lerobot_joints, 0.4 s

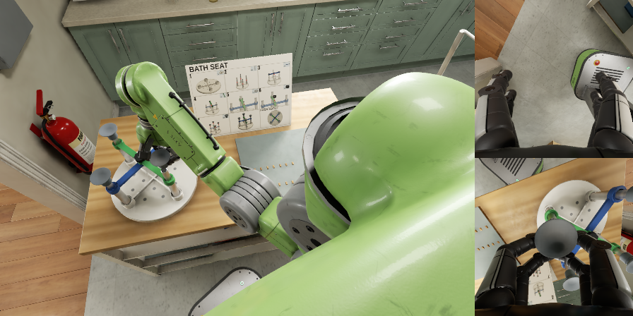R joints -9 -16 86 53 110 164 73, 494 -117 1085, 7 7 -99, 71 69 10, 23, tips 18 -18 146, 18 21 146, -18 5 141, -18 -5 140. L joints 70 -12 4 93 32 -102 59, 174 461 735, 0 0 -100, 14 -99 0, 126, tips 18 74 147, 18 -74 147, -18 -74 147, -18 74 147. Torso joints 801. Base. Head -40 57. Camera 86 -43 1634, 41 -35 -84, -64 -76 0
{"right_j1.pos": -8.9, "right_j2.pos": -16.2, "right_j3.pos": 85.7, "right_j4.pos": 53.4, "right_j5.pos": 109.9, "right_j6.pos": 163.7, "right_j7.pos": 72.7, "right_grip.pos": 18, "right_thumb_x.pos": 17.8, "right_thumb_y.pos": -17.9, "right_thumb_z.pos": 145.5, "right_index_x.pos": 18.4, "right_index_y.pos": 20.6, "right_index_z.pos": 145.9, "right_middle_x.pos": -18.4, "right_middle_y.pos": 4.6, "right_middle_z.pos": 140.6, "right_ring_x.pos": -18.4, "right_ring_y.pos": -5.3, "right_ring_z.pos": 140.1, "left_j1.pos": 70.4, "left_j2.pos": -11.7, "left_j3.pos": 3.5, "left_j4.pos": 93.0, "left_j5.pos": 31.6, "left_j6.pos": -102.1, "left_j7.pos": 59.1, "left_grip.pos": 100, "left_thumb_x.pos": 18.4, "left_thumb_y.pos": 74.0, "left_thumb_z.pos": 146.6, "left_index_x.pos": 18.4, "left_index_y.pos": -74.1, "left_index_z.pos": 146.6, "left_middle_x.pos": -18.4, "left_middle_y.pos": -74.1, "left_middle_z.pos": 146.5, "left_ring_x.pos": -18.4, "left_ring_y.pos": 74.0, "left_ring_z.pos": 146.6, "t1.pos": 800.9, "forward.pos": 0.0, "left.pos": 0.0, "turn_left.pos": 0.0, "pan.pos": -40.1, "tilt.pos": 57.3}

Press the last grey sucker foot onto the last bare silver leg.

{"right_j1.pos": -10.2, "right_j2.pos": -16.0, "right_j3.pos": 84.1, "right_j4.pos": 54.2, "right_j5.pos": 112.8, "right_j6.pos": 161.1, "right_j7.pos": 78.2, "right_grip.pos": 6, "right_thumb_x.pos": 18.0, "right_thumb_y.pos": 10.6, "right_thumb_z.pos": 130.8, "right_index_x.pos": 18.4, "right_index_y.pos": -20.5, "right_index_z.pos": 122.9, "right_middle_x.pos": -18.4, "right_middle_y.pos": -17.3, "right_middle_z.pos": 127.2, "right_ring_x.pos": -18.4, "right_ring_y.pos": 15.9, "right_ring_z.pos": 127.0, "left_j1.pos": 70.5, "left_j2.pos": -11.7, "left_j3.pos": 3.5, "left_j4.pos": 92.8, "left_j5.pos": 31.6, "left_j6.pos": -102.0, "left_j7.pos": 59.0, "left_grip.pos": 100, "left_thumb_x.pos": 18.4, "left_thumb_y.pos": 74.0, "left_thumb_z.pos": 146.6, "left_index_x.pos": 18.4, "left_index_y.pos": -74.1, "left_index_z.pos": 146.5, "left_middle_x.pos": -18.4, "left_middle_y.pos": -74.1, "left_middle_z.pos": 146.5, "left_ring_x.pos": -18.4, "left_ring_y.pos": 74.1, "left_ring_z.pos": 146.5, "t1.pos": 801.4, "forward.pos": 0.0, "left.pos": 0.1, "turn_left.pos": 0.0, "pan.pos": -40.1, "tilt.pos": 57.3}
